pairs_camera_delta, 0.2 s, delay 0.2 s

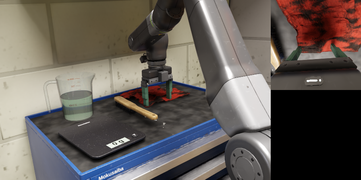R 85 35 1025, 5 96 29, 80 -21 56, 104. Camera 343, -6 -96 -28

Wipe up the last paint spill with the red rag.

position x=-2 y=+16 z=-44 rotation rx=-0.2 ry=+0.0 rz=+0.1
